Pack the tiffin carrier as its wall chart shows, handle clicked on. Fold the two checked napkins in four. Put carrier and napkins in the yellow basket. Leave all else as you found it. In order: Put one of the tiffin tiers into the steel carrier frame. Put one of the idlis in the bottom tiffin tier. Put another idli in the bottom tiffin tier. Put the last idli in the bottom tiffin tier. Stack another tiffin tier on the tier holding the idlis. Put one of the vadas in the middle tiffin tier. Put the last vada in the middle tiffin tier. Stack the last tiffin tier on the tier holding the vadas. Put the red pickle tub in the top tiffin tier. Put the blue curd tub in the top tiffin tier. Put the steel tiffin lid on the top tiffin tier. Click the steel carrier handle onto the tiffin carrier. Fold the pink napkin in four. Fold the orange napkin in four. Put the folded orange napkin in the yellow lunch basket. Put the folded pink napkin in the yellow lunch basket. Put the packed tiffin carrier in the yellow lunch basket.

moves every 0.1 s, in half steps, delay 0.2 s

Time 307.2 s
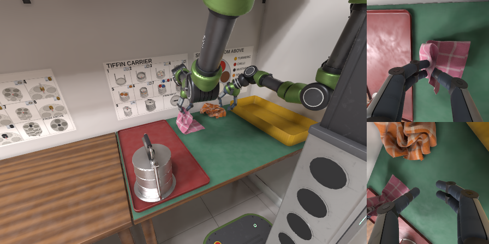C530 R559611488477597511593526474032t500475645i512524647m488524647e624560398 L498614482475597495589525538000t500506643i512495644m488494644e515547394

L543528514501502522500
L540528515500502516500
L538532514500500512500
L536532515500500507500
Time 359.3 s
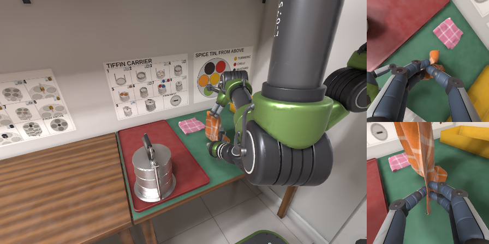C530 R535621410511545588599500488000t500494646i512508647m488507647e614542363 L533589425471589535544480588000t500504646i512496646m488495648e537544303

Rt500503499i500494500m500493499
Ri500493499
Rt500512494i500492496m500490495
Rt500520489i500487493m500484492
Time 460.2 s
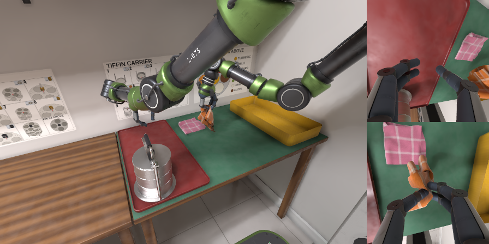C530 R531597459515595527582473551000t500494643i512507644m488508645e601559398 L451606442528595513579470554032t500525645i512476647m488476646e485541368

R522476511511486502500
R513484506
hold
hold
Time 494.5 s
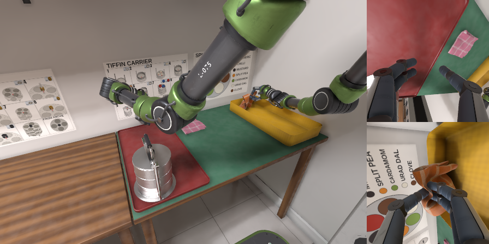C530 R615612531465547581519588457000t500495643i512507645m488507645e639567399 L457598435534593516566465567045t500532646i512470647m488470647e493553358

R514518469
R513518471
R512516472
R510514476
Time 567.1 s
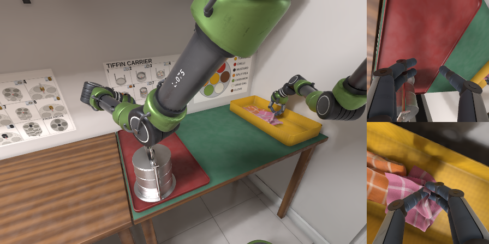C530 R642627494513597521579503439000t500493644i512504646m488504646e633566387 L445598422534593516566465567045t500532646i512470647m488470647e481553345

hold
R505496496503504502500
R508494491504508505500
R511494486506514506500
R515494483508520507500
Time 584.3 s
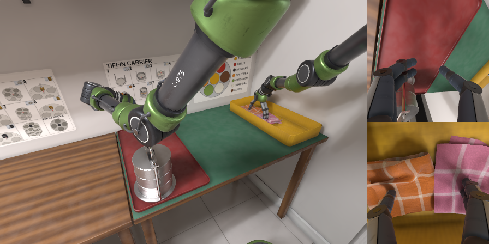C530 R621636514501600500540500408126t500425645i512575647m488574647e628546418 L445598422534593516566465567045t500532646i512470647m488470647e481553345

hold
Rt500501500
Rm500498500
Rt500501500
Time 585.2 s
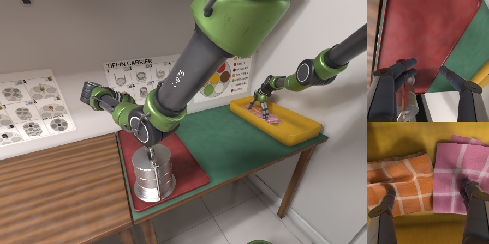C530 R621636515501600500540500409126t500424645i512574647m488573646e627545419 L445598422534593516566465567045t500532646i512470647m488470647e481553345

R500474496m500501500
R500468496t500499500
R499466497
R499466497
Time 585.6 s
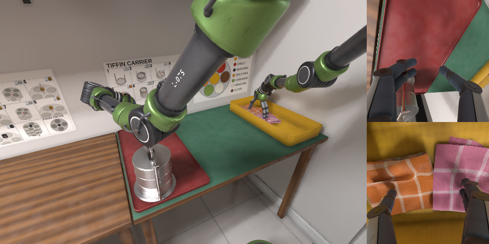C530 R621634514500600500540500408126t500426645i512574647m488573647e627547417 L445598422534593516566465567045t500532646i512470647m488470647e481553345

R501466498
R502470497
R502476497
R502484497
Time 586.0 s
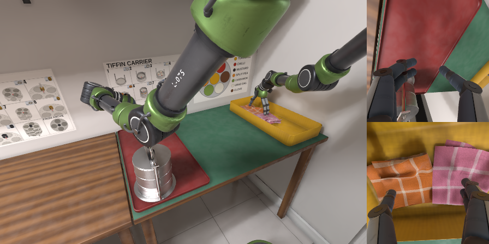C530 R621628514501600500540500408126t500425645i512574647m488574647e627549414 L445598422534593516566465567045t500532646i512470647m488470647e481553345

R501490498
hold
hold
R508496491502500501500
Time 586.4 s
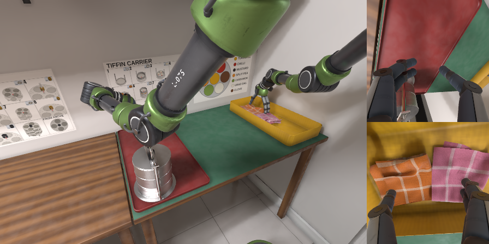C530 R621626514500600500540500408126t500425645i512574647m488574647e627550413 L445598422534593516566465567045t500532646i512470647m488470647e481553345

R518494483505500503500
R529492471507500504500
R535490462510500506500
R539490458511500505500
R542494458511500505500
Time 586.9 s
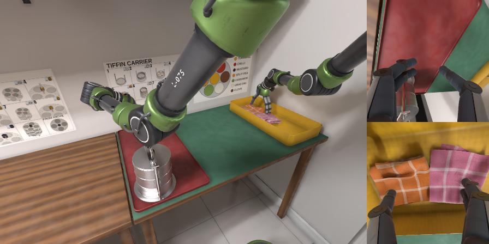C530 R624626512499600502540502408126t500425645i512574647m488574647e629553410 L445598422534593516566465567045t500532646i512470647m488470647e481553345

R537504462511500505500
R531516468510500503500
R521522477
R513522487
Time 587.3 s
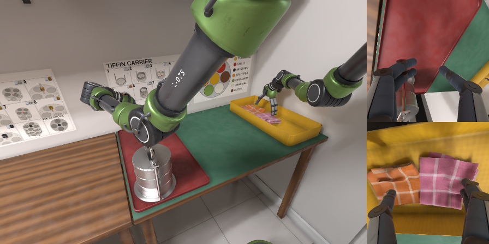C530 R630625506496600509540509409126t500425645i512574647m488574647e631560399 L445598422534593516566465567045t500532646i512470647m488470647e481553345

R504516493
hold
hold
hold
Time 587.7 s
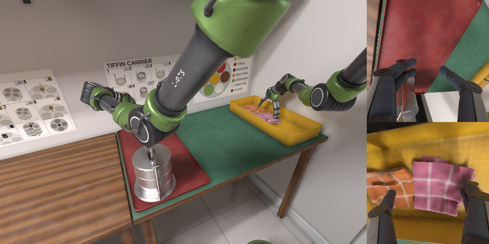C530 R633628503496599511540512409126t500425645i512574647m488574647e632562396 L445598422534593516566465567045t500532646i512470647m488470647e481553345

hold
R501498498
R501500498
R501504498
R501506498
R502508497
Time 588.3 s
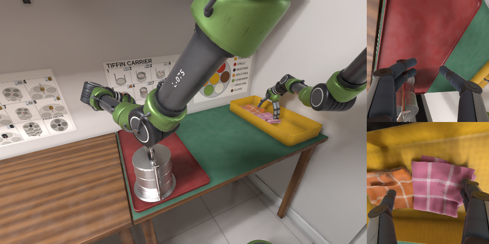C530 R633629503496599511540512409126t500425645i512574647m488574647e632562396 L445598422534593516566465567045t500532646i512470647m488470647e481553345

R502510497
R502510497
R500510496
R500508496
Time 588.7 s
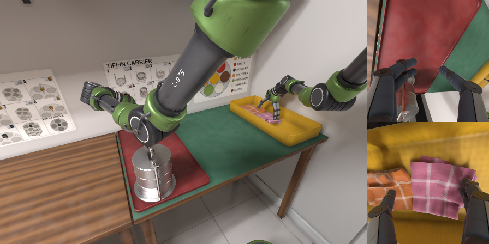C530 R633631503496599511540512409126t500425645i512574647m488574647e632562396 L445598422534593516566465567045t500532646i512470647m488470647e481553345

R500510496
R502510497
R501510498
R501508498
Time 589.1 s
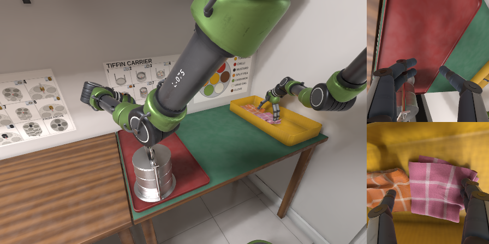C530 R633632503496599511540512409126t500425645i512574647m488574647e632562396 L445598422534593516566465567045t500532646i512470647m488470647e481553345

R501506498
hold
hold
hold
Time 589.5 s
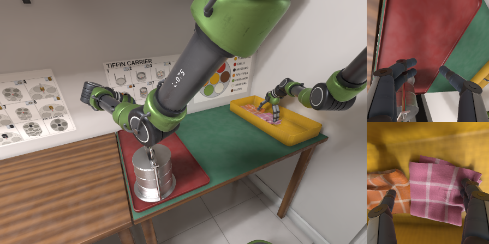C530 R633634503496599511540512409126t500425645i512574647m488574647e632562397 L445598422534593516566465567045t500532646i512470647m488470647e481553345

R500498496 L501496498
R500488496e501486503 L501486498e498486503
R499474497e501472503 L501472498e498470503
R501456498e500454504 L501456498e498454503
R501442498e501446503 L502442497e498446503
R501430498e501444503 L502430497e498442503
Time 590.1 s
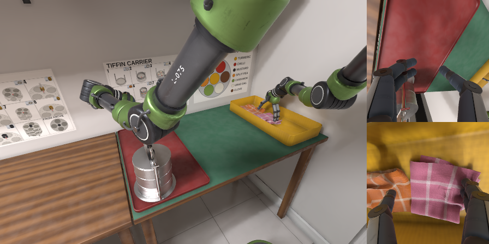C530 R633632503496599511540512409126t500425645i512574647m488574647e632560396 L445596422534593516566465567045t500532646i512470647m488470647e481551345

R501432498e501444503 L502432497e498442503
R501438498e500444504 L501438498e498442503
R501444498e500444504 L501444498e498442503
R501444498e500442504 L501444498e498442503
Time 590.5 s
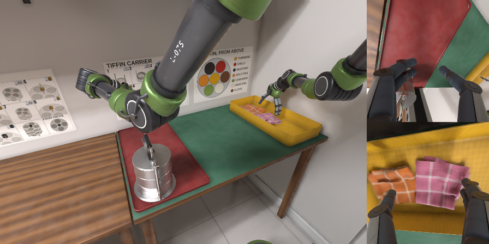C530 R633621503496599511540512409126t500425645i512574647m488574647e632552396 L445585422534593516566465567045t500532646i512470647m488470647e481543345

R501444498e501442505 L501444498e498442503
R501444498e500442504 L501444498e498442503
R499446497e501442505 L501446498e498442503
R499444497e500442504 L501446498e498442503
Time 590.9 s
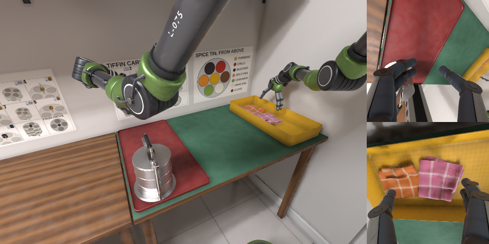C530 R633612503496599511540512409126t500425645i512574647m488574647e632543396 L445576422534593516566465567045t500532646i512470647m488470647e481533345

R499444497e500442504 L499444497e498442503
R501444498e501442505 L499444497e498442503
R501446498e501442505 L499446497e498442503
R501452498e500442507 L502454497e498442503
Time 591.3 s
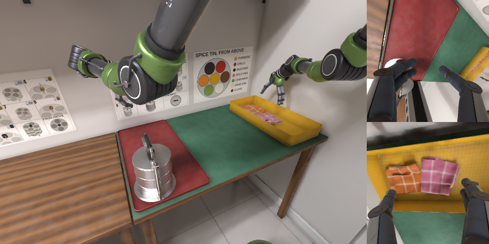C530 R633603503496599511540512409126t500425645i512574647m488574647e632534396 L445567422534593516566465567045t500532646i512470647m488470647e481524345

R501464498e502450508 L502466497e498452503
hold
hold
L501496498
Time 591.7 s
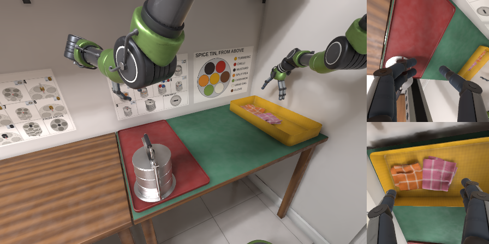C530 R633596503496599511540512409126t500425645i512574647m488574647e632525396 L445560422534593516566465567045t500532646i512470647m488470647e481515345

hold
hold
hold
R499496495500498500500t500501500i500499500m500499500
R485490482500496500500t500509500i500491500m500491500 L496498491
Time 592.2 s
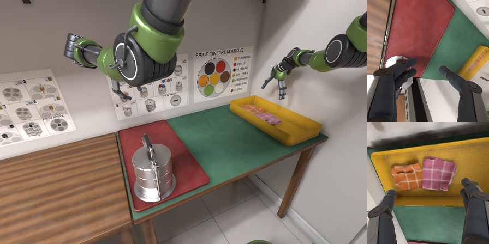C530 R633596503496599511540512409126t500425645i512574647m488574647e632523396 L445560422534593516566465567045t500532646i512470647m488470647e481514345

R468482464498492499500t500512500i500488500m500488500 L490498482500498500500
R448472443497486498500t500511500i500489500m500489500 L482500472499496502500
R433464426495482497500t500511499i500489499m500490499 L477500465499494502500
R424460417495480497500t500511500i500489500m500490500 L473502460
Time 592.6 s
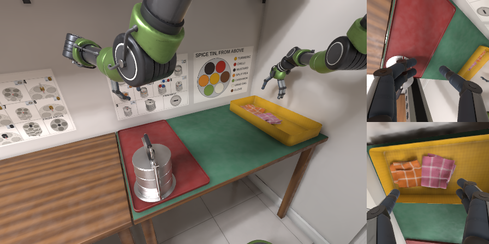C530 R630594500496599511543511410112t500435646i512564647m488564647e631524394 L444560421534593516565465567045t500532646i512470647m488470647e481514344

R421458414493480496500t500511500i500489500m500489500 L473502460499494502500
R422458413492480498500t500512500i500488500m500489500 L470502461
R421458414492480498500t500512500i500488500m500489500 L472502462499494502500
R421460414492480498500t500511500i500488500m500489500 L472500462499494502500
